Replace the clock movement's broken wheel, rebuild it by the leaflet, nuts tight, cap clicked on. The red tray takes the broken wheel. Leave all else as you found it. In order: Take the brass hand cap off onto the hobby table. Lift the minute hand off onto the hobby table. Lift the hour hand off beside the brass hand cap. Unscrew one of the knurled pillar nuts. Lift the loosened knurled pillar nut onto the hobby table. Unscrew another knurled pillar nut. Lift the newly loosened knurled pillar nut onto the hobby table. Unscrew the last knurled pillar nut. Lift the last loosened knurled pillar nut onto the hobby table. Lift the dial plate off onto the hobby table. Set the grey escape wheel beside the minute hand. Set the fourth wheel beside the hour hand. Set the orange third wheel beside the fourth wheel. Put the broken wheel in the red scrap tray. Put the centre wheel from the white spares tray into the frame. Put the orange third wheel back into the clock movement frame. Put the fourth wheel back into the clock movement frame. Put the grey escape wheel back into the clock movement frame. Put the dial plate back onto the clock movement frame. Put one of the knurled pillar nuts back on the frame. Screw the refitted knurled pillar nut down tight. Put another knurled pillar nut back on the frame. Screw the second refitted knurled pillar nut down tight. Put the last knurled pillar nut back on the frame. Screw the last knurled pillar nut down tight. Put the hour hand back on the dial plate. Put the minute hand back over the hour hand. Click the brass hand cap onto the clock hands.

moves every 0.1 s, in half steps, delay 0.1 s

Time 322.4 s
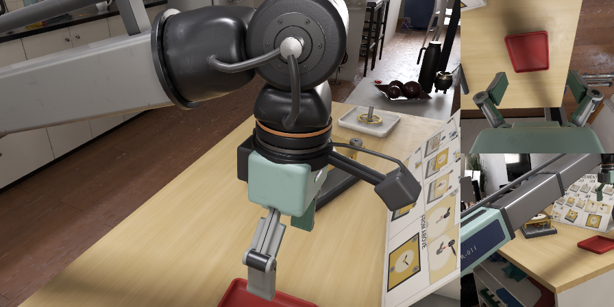C530 R512572324500600500450500413096e489522330

hold
B500503500
B500511500
B500521500
B500532500
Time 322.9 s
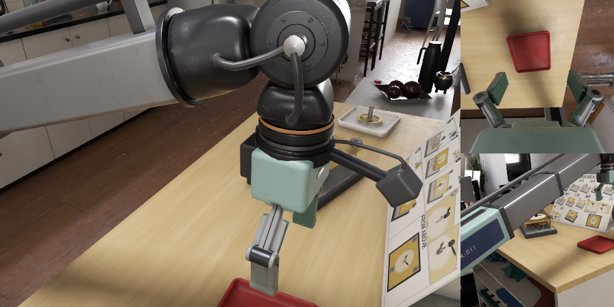C530 R513572325500600500450500413096e490522332

B500541500
B499549500
B499556500
B500562499
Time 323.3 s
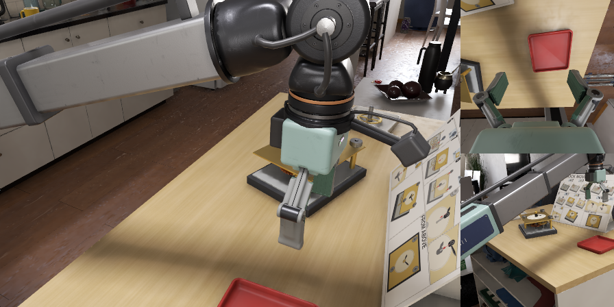C530 R523572343500600500450500413096e498522347

B500565499
B499567500
B499567500
B500565500
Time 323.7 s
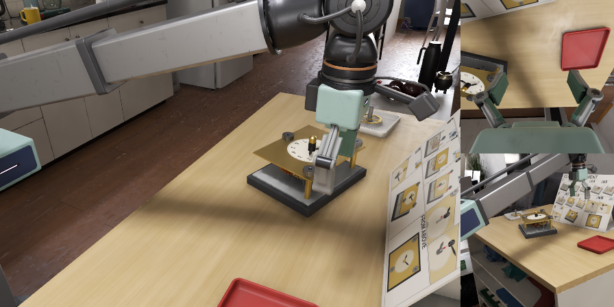C530 R537572368500600500450500413096e512522371

B500561500
B499557500
B499551499
B500543499
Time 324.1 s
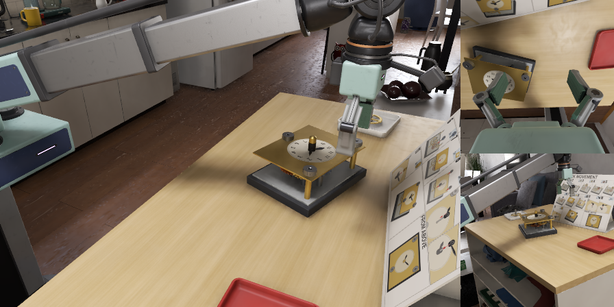C530 R550572390500600500450500413096e525522395

B500534500
B500524500
B500514500
hold
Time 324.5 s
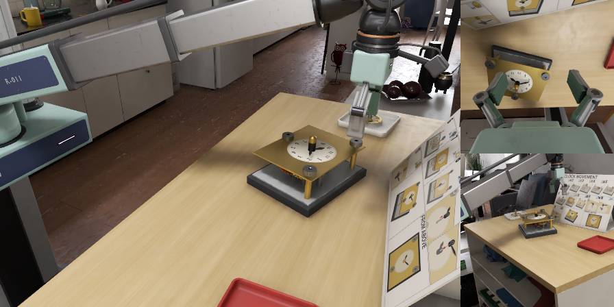C530 R557572402500600500450500414096e533522408

hold
hold
hold
hold
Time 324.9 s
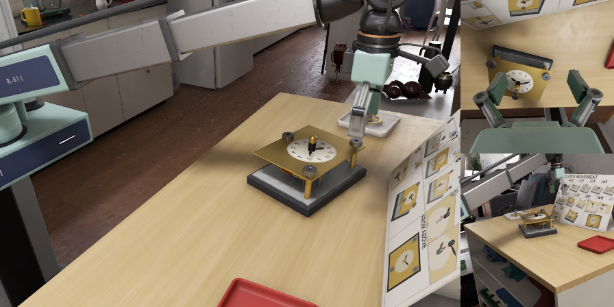C530 R557572402500600500450500414096e534522409

hold
R493500513500518500460
R485500526500538500460
R472500549500570500460
R461500567500596500500
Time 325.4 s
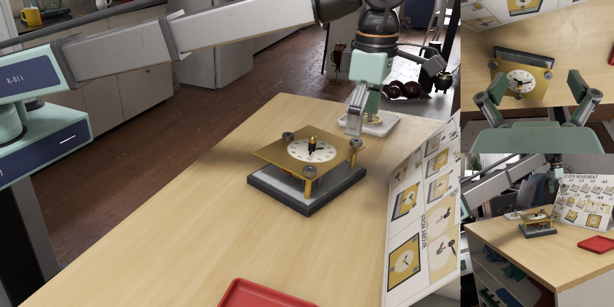C530 R556572404500600500443500418095e533522410

R454502579500612500460
R451502586500620500476
R449502587500624500500
R451502586500622500500
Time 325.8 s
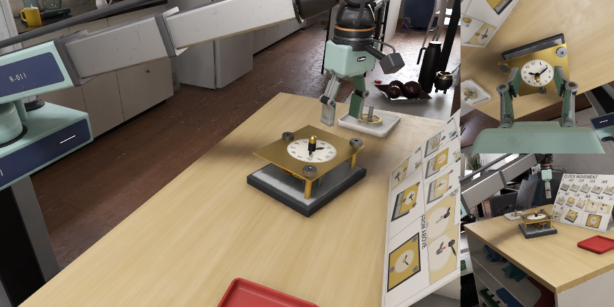C530 R549573415500600500408500461052e526523421

R457502573500604500500
R469502556500582500500
R481500533502552499500
R491500516
